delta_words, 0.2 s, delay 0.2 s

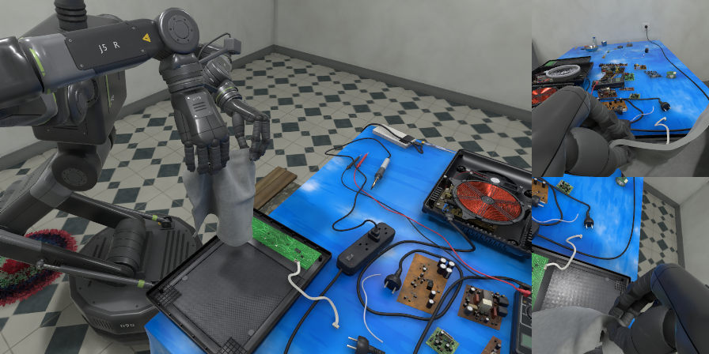R -99 377 510, -8 99 14, 52 16 -84, 0, tips 17 41 122, 21 58 125, 4 56 125, -12 52 122, -28 55 109. L -34 451 636, 5 76 -64, -89 33 32, 0, tips 16 -39 125, 23 -53 126, 4 -51 125, -12 -47 122, -28 -49 110. Camera 667, 0 63 78, 100 0 0

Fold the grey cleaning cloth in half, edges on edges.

R left 31 down 25 near 11 tipaway 2 ccw 9 tipleft 2 close 1t499510496i500491497m500497499r500500500l500500500 L left 10 up 20 near 7 tipaway 12 cw 3 tipright 13t501479492i497513495m500504498r500500500l500499500
